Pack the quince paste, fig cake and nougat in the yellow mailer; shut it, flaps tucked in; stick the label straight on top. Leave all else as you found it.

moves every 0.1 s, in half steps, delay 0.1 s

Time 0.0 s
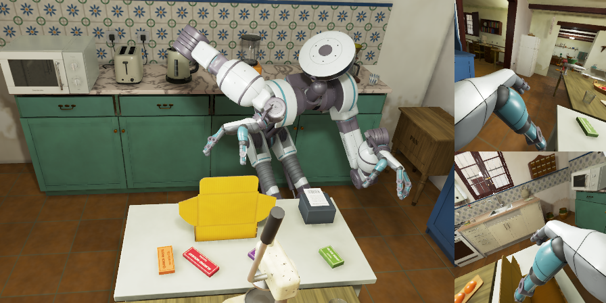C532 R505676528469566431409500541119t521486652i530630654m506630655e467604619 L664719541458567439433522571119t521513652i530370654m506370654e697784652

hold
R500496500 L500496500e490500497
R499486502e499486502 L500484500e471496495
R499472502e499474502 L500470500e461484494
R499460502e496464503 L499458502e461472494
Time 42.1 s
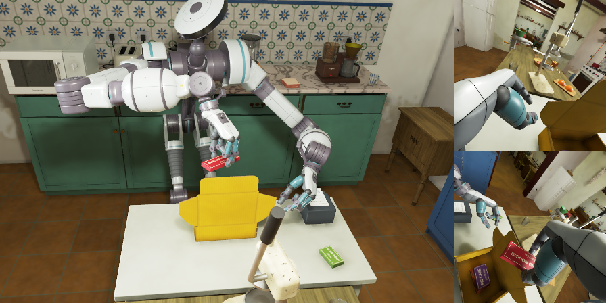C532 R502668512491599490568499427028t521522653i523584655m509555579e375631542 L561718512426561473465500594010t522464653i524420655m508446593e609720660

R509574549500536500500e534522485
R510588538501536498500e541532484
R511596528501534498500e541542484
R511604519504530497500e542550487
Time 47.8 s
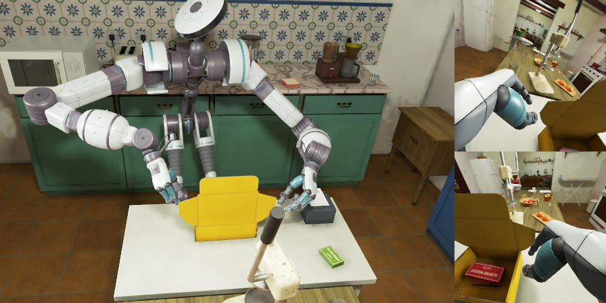C532 R462717515557582497499497400012t522534653i523580654m509554593e323660580 L561718512426561472465500594010t522464653i524420655m508446593e609720660

R463500420501508465500t500498501i500503501m500500501
R486500424502506470500t500499500
R507502450501504480500t500499500i500502500
R520500477499502488500
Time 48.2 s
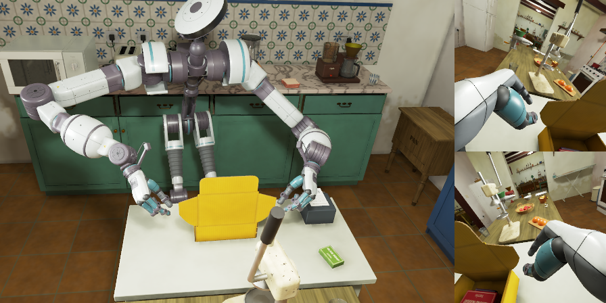C532 R454716499575565495494500400011t522536653i524580655m509554593e318660586 L561718512426562472465500594010t522464653i524420655m508446593e609720660

R519500494
hold
hold
hold
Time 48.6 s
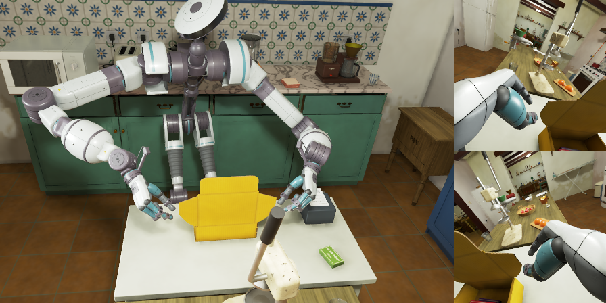C532 R457715496579561495494500400011t521536653i524580655m509554593e320662584 L562718512426561473465500594010t522464653i524420655m508446593e609720660

R506500501 L492500498
R517500502 L486498497
R525500503 L475496497
R531500504t500501500 L469496496t500498500
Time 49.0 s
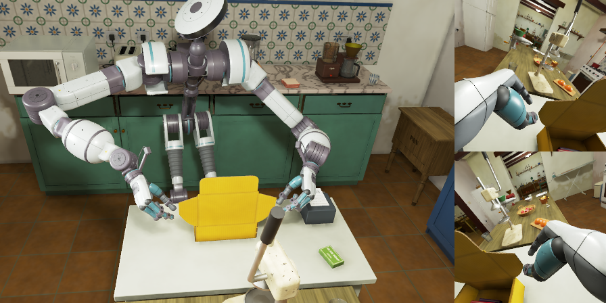C532 R459715496579561495493500400011t521536653i524580655m509554593e321663584 L560718511426561473465500594010t522464653i524420655m508446593e609720660

R533502505t500504500i500497500 L464498496t500495500i500504500
R531502504e517506479 L469500496
R523500502t500504500i500497500 L478502496t499496500
R514498503t500504500i500496500 L487500498t499496500i500504500
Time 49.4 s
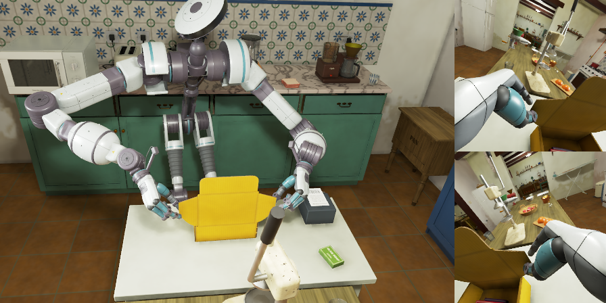C532 R466715497579561495493500400007t522538653i524578655m509554593e324665580 L553718510426561472465500594005t522460653i524423655m508446593e606722657

R506498501 L494498499t500496500
Rt499503500i500496500 Lt500496500i500504500
Rt500503500i501496500 Lt500496500i500504500
R500500500t500504500i501496500 Lt500496500i501504500
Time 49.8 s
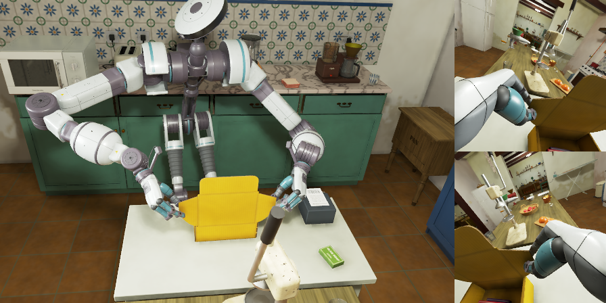C532 R468715497579562495493500400002t522542653i524574655m509554593e326666578 L551718510426562472465500594000t521456653i524427655m508446593e606723656

Rt500504500i501496500 Lt500496500i501504500
Rt500504500i500496500 Lt500495500i501504500
Rt500504500i500496500 Lt500500499i500504500
R500500500500502500500t500499500i500496500 L500500500499498502500t500496499i500503499m500500499
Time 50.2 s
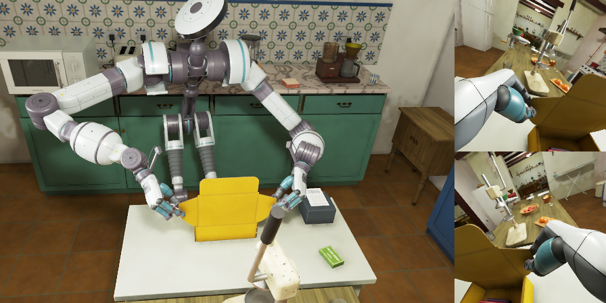C532 R468715497579562495493500400000t522546653i525570655m509554593e326666578 L551718510426561472465500594000t521452654i525431655m508446593e606723656

R500502504500510500500t500503499i500498499 L498502504499492502500t501489496i502511496m500500497
R499502511501518498500t501511496i502491496m500500497 L497502510499484502500t502480493i503517493m501501496
R500502518499526497500t502519493i503484493m500499496 L497502516498476504500t502479492i503519492m501500496
R500502522497534496500t502521492i503482492 L495502520498468504500i503519492m500500496
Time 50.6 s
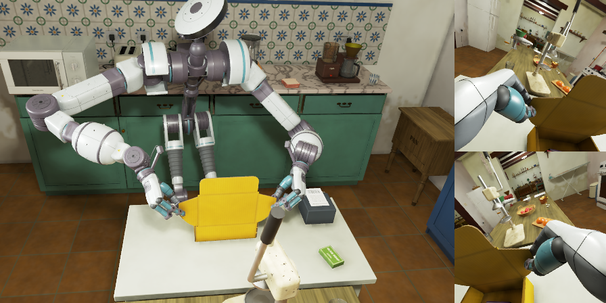C532 R467715498579561489486500401000t522547653i525567654m509554592e326668579 L551718511427560468459500591000t522450653i525433655m508446591e605725659

R500500522496536494500t502519493m500500496 L494502522497464505500m500500496e461544534
R502500523496536494500m500500496 L492502521496464505500m500500496e449552531
R504500524496538494500m500500496 L489502522496464505500m500500496
R507502526496538494500m500500496 L487504522496464505500
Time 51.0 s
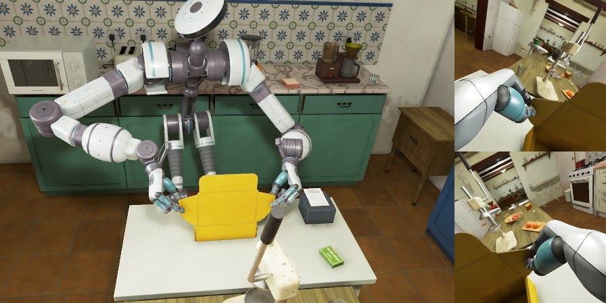C532 R467715502576557469462500408000t521549652i525566654m509554587e328675579 L550718514435557449438500579000t520450653i525433655m509446586e596734665

R512500526496536494500e547548472 L484502523495462506500t504480493m500500496
R515502528494536495500m500500496e556552467 L482504523493462505500
R519502529494534495500 L476504522493466505500
R524504529494532495500t505516494i504480492m500501497e569576478 L472504522493468505500t505482493i504521491m500499498
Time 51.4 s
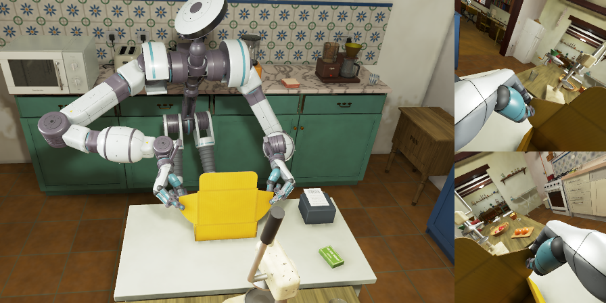C532 R468715506567552447438500421000t520551652i525568654m509554582e337685574 L548718519450552431419500559000t520448652i525431655m509446581e578748669

R527500527492528494500e571588490 L468504520492472503500
R529502527494526495500e574592498 L465504516492476503500
R532502522494520495500m500501499e572580499 L463502511492480503500
R534502517493516496500e567566499 L463502508492484503500e428522502
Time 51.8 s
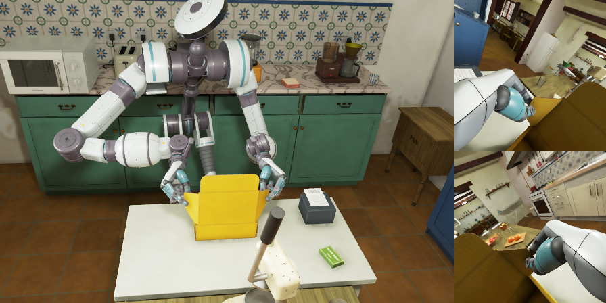C532 R471716511556547432423500437000t522550652i528567655m509555580e351702572 L544718523464546419408500540000t521448652i526431655m509445579e558758672

R535502515493512496500e562556501 L462504504495488502500e450514502
R535502515493510496500e556550505 L463504502495492502500e469506500
R532504516495506497500e547544508 L464504500495496502500e484504501
R531504515495502497500e539540510 L467504499495498502500e492502503
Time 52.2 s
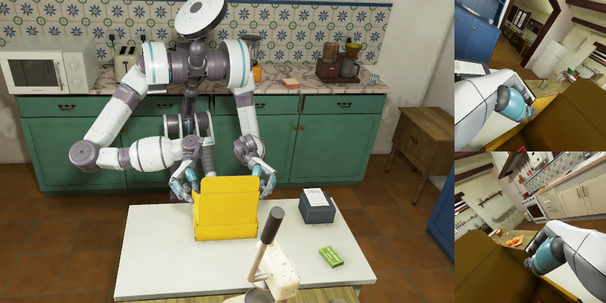C532 R477716514550541424416500446000t524549652i528567655m509556579e363715572 L538718524473542413405500530000t522449653i526432655m509445579e546761673

R528506511495500497500e531536513 L469508500495500502500e490502506
R526512510e525534517 L471512504496500500500e485504513
R519514511494498499500e515530520 L478516509496502500500
R514518516495496497500e504530529 L482522514495504502500
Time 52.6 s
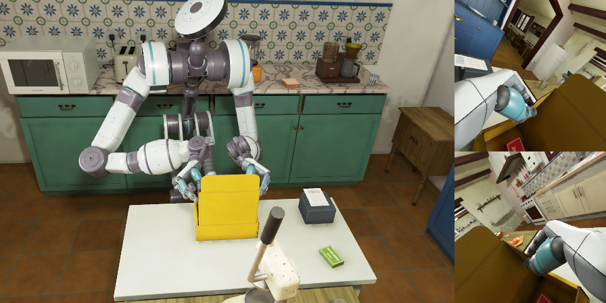C532 R481717517548538421414501449000t524547653i528568655m509556579e370723575 L533719525476538411403500526000t524452654i525431655m509445579e543762674

R508524520495494497500e496534540 L488530516495504502500
R505528522495494497500e491540551 L491534518495506502500
R501532521495494497500t502521492e488540556 L495536515495506502500
R498532517495494497500e486536560 L499536511495506502500t501477491i502520492m500499499
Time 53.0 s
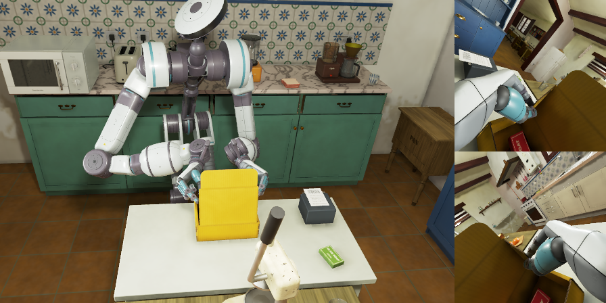C532 R481721520548533419414500449000t523547653i528567654m509556579e370730584 L532723529476533409403500526000t523453654i526432654m509445579e541763683

R495534515496494498500e484534561 L504538511496504503500
R492534512498494499500t503516495i500485494e483530558 L505538509498504504500
R494528508498496499500t501505499i499496499e486522547 L505532504499504502500i503517493
R496520505t501500500i500501500e490514533 L502524501500504500500
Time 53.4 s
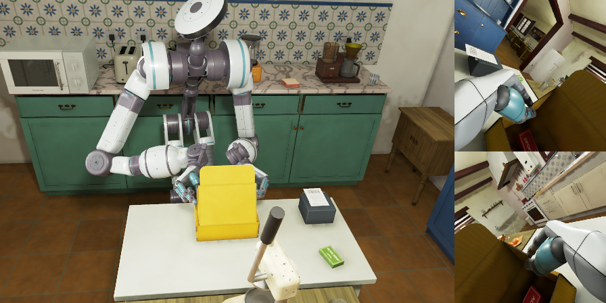C532 R479726523549528418414500448000t522547653i528566654m509556579e367738596 L534728533475528407403500526000t520453654i525434654m509444578e540763692

R497514501t501500499i501502500e493506519
Ri501502500 L497510496
R499502497500498500500t500501499i500502500
Rt500499500i500504501 L497508496t505477492i503516494
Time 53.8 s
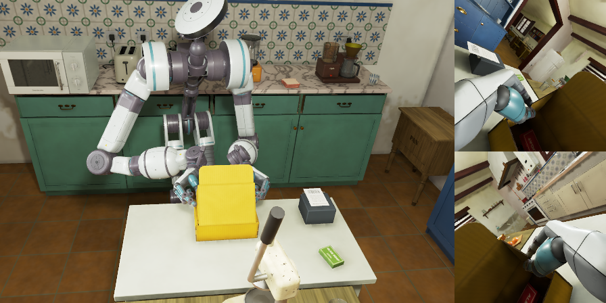C532 R478729524550528418415500448000t523544653i528568654m509556579e366740601 L534730533474526407404500527000t520452653i525434654m509444578e540762694

Rt499496500i499506501m500499504
Rt498495499i497506500m500500507
Rm500500507
Rt499500500i497502500m500500508
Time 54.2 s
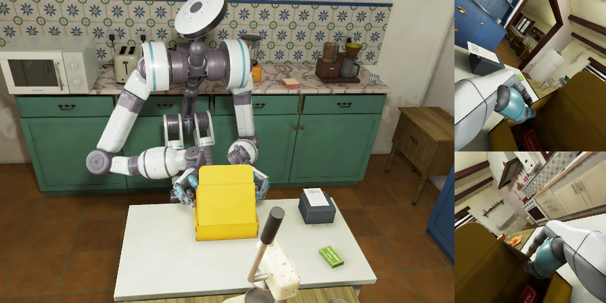C532 R478729524551527418415500447003t523540653i527574655m509555583e366740601 L534730533474526407404500527000t521452654i526434654m509444578e540762694

R500500509t500498500i498504500m500499506e503512517
R496500522t500495500i498507500m500499505e504524542
R483496539t500491500i498510500m500500503e495530569
R470490548500498500500t500489500i498511500e477520574 Lt505477491
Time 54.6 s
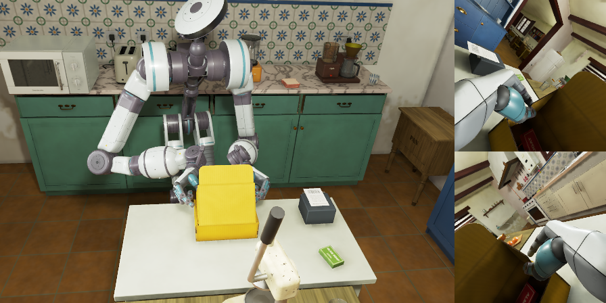C532 R478729526551528418415500447008t522537653i524578655m509554591e366742605 L534730533474526407404500527000t521452654i526434654m509444578e540762694

R447480536499492502500t500489500i498511500e436482544
R429468510500484504500t500489500i499511500e393438510
R434462481501476507500t500491500i499509500e380408481
R457464466500470509500e391396467
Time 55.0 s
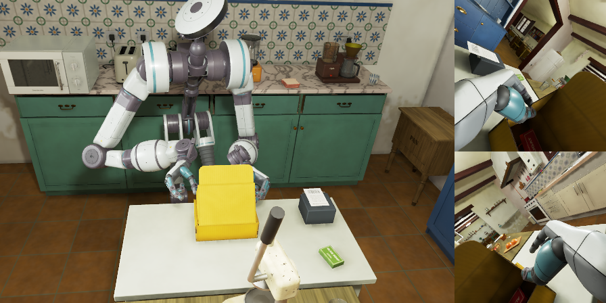C532 R467724533555529422418498442029t522524653i522592655m509555593e353739615 L534730533474526407404500527000t521452654i526434654m509444578e540762694

R479462456501466512500
R494458453503466512500
R500454453505466513500 Lt506476491
R504446455506466516500e448398452
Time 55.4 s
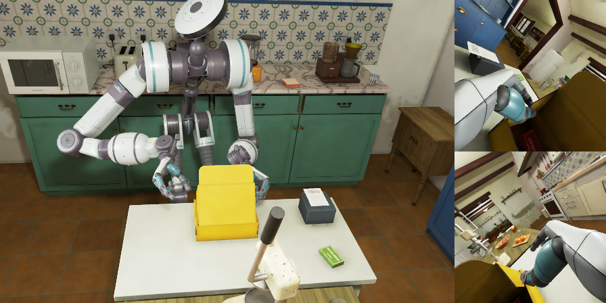C532 R462716526569535437435492425037t521519653i521597655m509555593e334718607 L534730533474526407404500527000t521452654i526434654m509444578e540762694

R507436459506466516500e456394449
R509428462507466517500
R516424468509468518500
R522420473510470520500
